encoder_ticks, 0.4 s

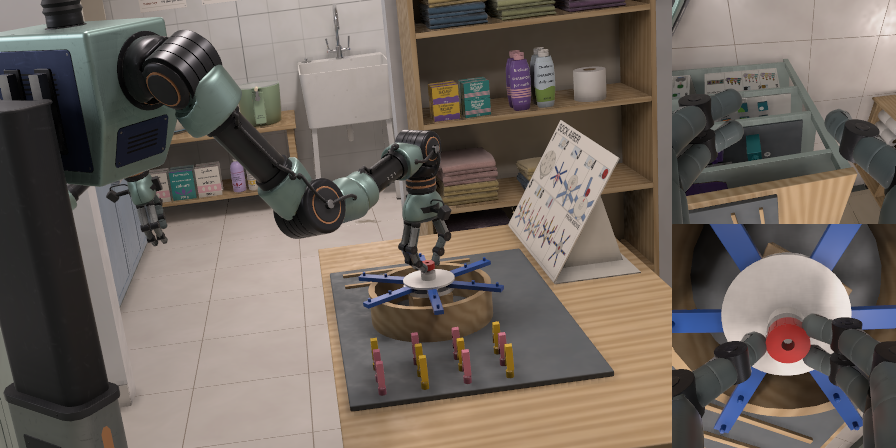R joints 24 17 76 16 -101 -164, 538 -362 132, -1 0 -100, -94 35 1, 23, tips 0 -20 145, 12 20 147, -12 20 147. L joints -7 14 123 14 -101 -137, 417 279 175, 25 0 -97, 79 58 20, 54, tips 0 36 145, 12 -35 147, -12 -35 146. Torso joints 937. Base. Camera -959 -1310 789, 75 59 -30, 58 -80 -12
2322,2241,2911,2228,902,185,23,0,-20,145,12,20,147,-12,20,147,1966,2210,3452,2204,902,491,54,0,36,145,12,-35,147,-12,-35,146,937,0,0,2048

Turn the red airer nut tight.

2319,2241,2906,2227,913,413,2,0,5,133,12,-1,138,-12,1,139,1967,2209,3450,2203,901,490,55,0,36,145,12,-36,146,-12,-36,146,937,0,0,2048
